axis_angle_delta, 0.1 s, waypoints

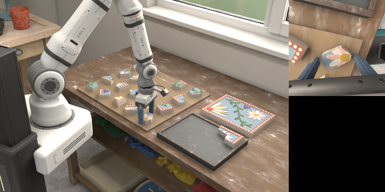R 376 -229 32, 0 0 -100, -100 -1 0, 84. Base. Camera -743 -825 873, 76 41 -51, 48 -88 1

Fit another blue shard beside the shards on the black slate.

position: 0.0 0.0 0.0; rotation: -0.01 -0.12 -0.99 0.5; gripper: 5.6
base: 0.0 0.0 0.1
